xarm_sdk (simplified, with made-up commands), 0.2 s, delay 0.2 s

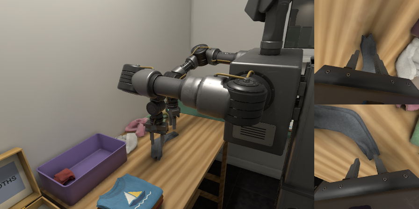R 525 -164 83, 0 0 -100, 78 -62 0, 42. L 501 37 76, 1 0 -100, 98 20 1, 42. Base. Camera -29 792 662, 53 -76 -37, -83 -55 -4
right.set_servo_cartesian([524.7, -163.5, 83.1, 180.0, -0.3, 51.7])
right.set_gripper_position(324)
left.set_servo_cartesian([500.5, 36.7, 75.6, 179.3, 0.4, 101.6])
left.set_gripper_position(328)
base.move(0.0, 0.0, 0.0)

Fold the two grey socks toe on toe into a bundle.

right.set_servo_cartesian([519.5, -181.9, 108.1, 180.3, 0.1, 37.0])
left.set_servo_cartesian([496.4, 43.3, 92.3, 178.7, 0.4, 85.6])
left.set_gripper_position(351)
base.move(-0.1, 0.0, 0.0)
